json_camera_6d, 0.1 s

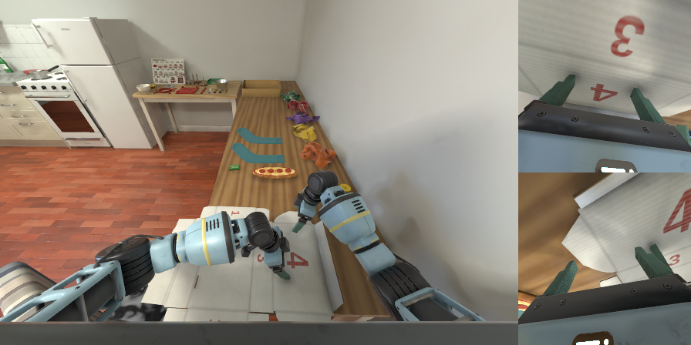R 152 179 691, -24 72 66, -27 60 -75, 104. L 90 299 601, 45 69 57, 5 -66 75, 101. Base. Head 0 41. Camera 638, 0 -75 -66
{"right": {"position": [0.152, 0.179, 0.691], "rotation": [0.931, 0.362, -0.051, -0.274, 0.598, -0.753], "gripper": 0.104}, "left": {"position": [0.090, 0.299, 0.601], "rotation": [-0.894, 0.306, 0.328, 0.050, -0.659, 0.751], "gripper": 0.101}, "base": [0.000, 0.000, 0.000], "head": [-0.001, 0.720]}

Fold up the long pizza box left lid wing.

{"right": {"position": [0.148, 0.184, 0.720], "rotation": [0.959, 0.264, 0.107, -0.078, 0.606, -0.792], "gripper": 0.104}, "left": {"position": [0.091, 0.311, 0.611], "rotation": [-0.897, 0.300, 0.324, 0.047, -0.665, 0.746], "gripper": 0.101}, "base": [0.000, 0.000, 0.000], "head": [-0.002, 0.722]}
